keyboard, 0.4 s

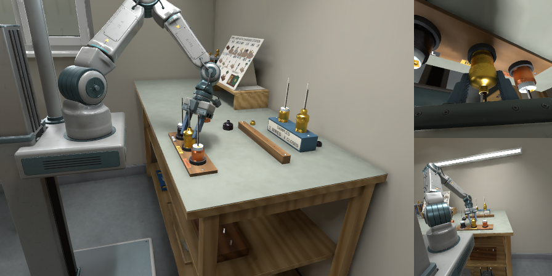R -54 361 893, -32 87 -38, 77 0 -64, 45. Base. Camera 432, 1 39 92, 100 -2 0

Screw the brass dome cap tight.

> f5 s1 e28 x10
